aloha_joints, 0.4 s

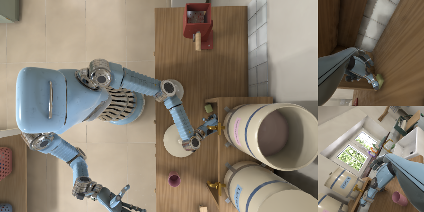R joints 25 21 6 134 35 -58 96, 541 -94 356, 26 96 8, 97 -26 -1, 108, tips 16 23 126, 25 155 127, 7 155 127, -11 156 122, -28 156 103. L joints 52 38 -30 69 -4 -107 55, 593 421 68, -41 29 -87, -53 -85 -3, 66, tips 16 -48 128, 25 -130 128, 6 -130 127, -9 -63 72, -20 -60 63. Torso joints 407. Camera 347 273 1072, -2 -1 -100, 71 70 -2
[0.900, 0.663, -0.523, 1.202, -0.076, -1.865, 0.953, 0.61, 0.016, -0.048, 0.128, 0.025, -0.130, 0.128, 0.006, -0.130, 0.127, -0.009, -0.063, 0.072, -0.020, -0.060, 0.063, 0.438, 0.366, 0.097, 2.336, 0.618, -1.006, 1.677, 1.00, 0.016, 0.023, 0.126, 0.025, 0.155, 0.127, 0.007, 0.155, 0.127, -0.011, 0.156, 0.122, -0.028, 0.156, 0.103, 0.407]

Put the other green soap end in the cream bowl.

[0.833, 0.677, -0.550, 1.189, -0.097, -1.830, 0.948, 0.53, 0.016, -0.052, 0.128, 0.025, -0.126, 0.128, 0.006, -0.125, 0.127, -0.009, -0.063, 0.071, -0.020, -0.061, 0.063, 0.438, 0.366, 0.097, 2.335, 0.618, -1.006, 1.677, 1.00, 0.016, 0.023, 0.126, 0.025, 0.155, 0.127, 0.007, 0.155, 0.127, -0.011, 0.156, 0.122, -0.028, 0.156, 0.103, 0.407]
